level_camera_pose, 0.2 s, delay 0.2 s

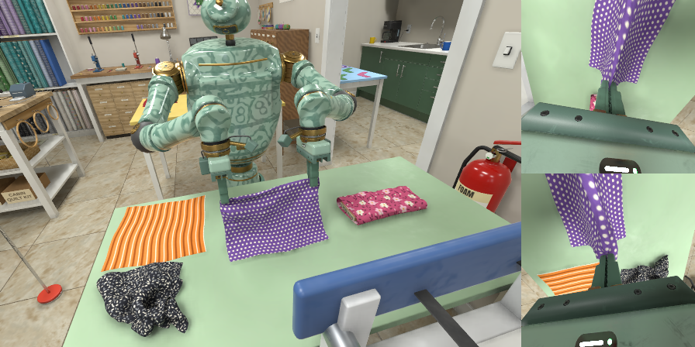R -113 386 534, 3 99 -13, 23 -14 -96, 2. L 124 387 595, 4 99 -14, -25 15 96, 2. Base. Camera 1338, -3 51 86, 100 5 0
R472596384503599487523486404002 L531597399504599486475515596002 B500500500

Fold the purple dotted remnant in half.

R472582381505597477523477405002 L531582397506597477476524594003
